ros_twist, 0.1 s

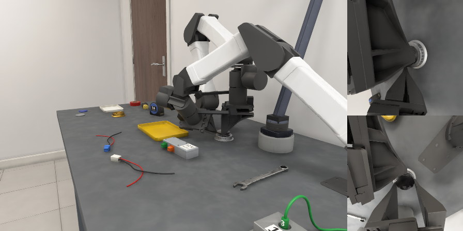R 87 -144 36, -2 0 -100, -66 -75 1, 44. L 109 -165 25, -66 -38 -65, 55 35 -76, 0. Camera 605 494 279, -44 -86 -24, -89 46 -1

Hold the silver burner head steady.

right_twist: {linear: {x: 0.001, y: 0.010, z: -0.008}, angular: {x: 0.03, y: 0.00, z: 0.04}}
right_gripper: {position: 0.043}
left_twist: {linear: {x: 0.000, y: 0.000, z: 0.000}, angular: {x: 0.00, y: 0.00, z: 0.00}}
left_gripper: {position: 0.000}
